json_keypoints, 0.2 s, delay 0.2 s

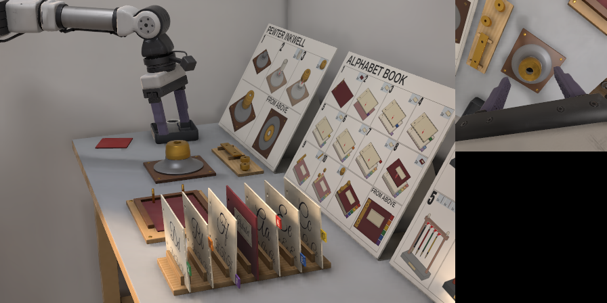R 787 -1 113, 12 -10 -99, -86 -50 -5, 80. Base. Camera 32 -1422 556, 51 81 -30, 84 -54 -3
{"arm": {"points": [772.5, 11.3, 231.7, 829.7, 24.1, 115.7, 743.5, -26.1, 110.6]}, "base": [0.0, 0.0, 0.000]}

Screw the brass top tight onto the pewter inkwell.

{"arm": {"points": [744.7, 23.0, 241.1, 817.6, 29.7, 133.7, 744.0, -37.3, 126.0]}, "base": [0.1, 0.0, 0.000]}
